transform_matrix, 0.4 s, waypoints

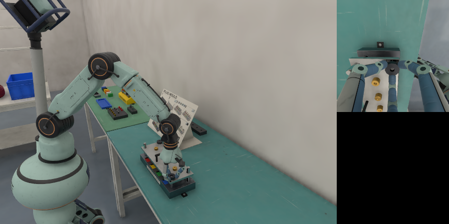R 376 -353 108, 0 0 -100, -87 50 0, 29, tips 0 -22 146, 19 11 146, -21 10 147. Base. Camera -20 -1075 765, 44 81 -39, 88 -48 -2
matrix: -0.499 -0.867 0.002 0.376 -0.867 0.499 -0.003 -0.353 0.002 -0.003 -1.000 0.108; gripper: 0.029; thumb: 0.000 -0.022 0.146; index: 0.019 0.011 0.146; middle: -0.021 0.010 0.147
base: 0.000 0.000 0.000

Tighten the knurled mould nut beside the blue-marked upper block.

matrix: 0.078 -0.997 0.004 0.377 -0.997 -0.078 -0.007 -0.353 0.008 -0.003 -1.000 0.110; gripper: 0.043; thumb: 0.000 -0.029 0.146; index: 0.026 0.014 0.146; middle: -0.026 0.014 0.147
